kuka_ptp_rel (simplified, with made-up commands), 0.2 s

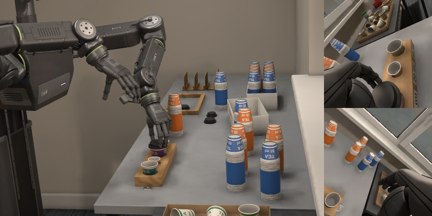R joints 136 58 -121 127 -101 69 -110, 471 -204 274, 0 0 -100, 100 0 0, 81, tips 13 -10 103, 18 89 104, 3 90 105, -11 90 102, -24 88 86. L joints 99 26 -117 111 52 -43 66, 487 -9 77, 0 0 -100, -77 64 0, 46, tips 13 -9 104, 20 -67 105, 5 -67 105, -9 -34 50, -18 -34 45. Torso joints 687. Base. Camera 1116 -1492 653, -36 89 -28, 93 36 -7

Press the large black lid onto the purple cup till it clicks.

R: PTP_REL {A1 -0.13, A2 -0.13, A3 -0.03, A4 -0.24, A5 0.01, A6 -0.11, A7 -0.10}
L: PTP_REL {A1 -1.37, A2 -0.22, A3 -0.17, A4 -0.79, A5 -1.36, A6 0.32, A7 0.30}
L: GRIP(30.7)
